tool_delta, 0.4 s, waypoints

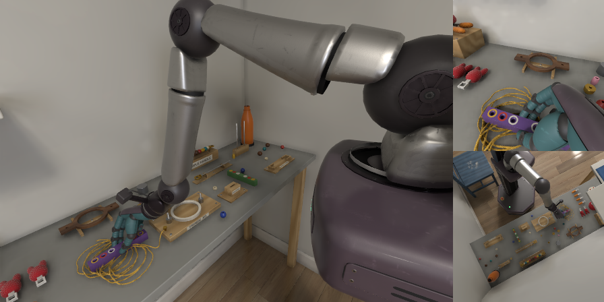R -310 446 431, -38 84 -39, -72 0 69, 17, tips 15 28 125, 24 60 126, 6 60 126, -10 40 66, -21 39 59. Base. Camera 468, -2 39 92, 100 5 0

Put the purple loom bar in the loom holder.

R514499476498500504483t502519495i498490497m499491496r500500496l501500496
